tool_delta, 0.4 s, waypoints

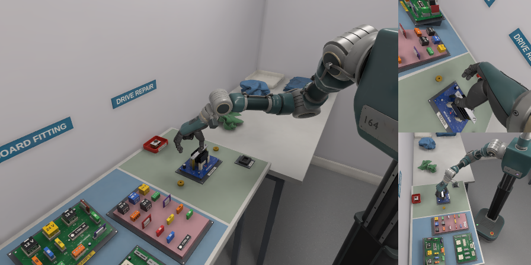R -29 547 754, 1 100 1, -100 1 9, 58, tips 15 10 125, 24 83 126, 7 84 126, -10 40 66, -21 39 60. Base. Camera 681, 0 53 85, 100 -1 0

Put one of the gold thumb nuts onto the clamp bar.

R554529531499501413500t500499500i500501500m500500500r500500500l500500500 B500500500
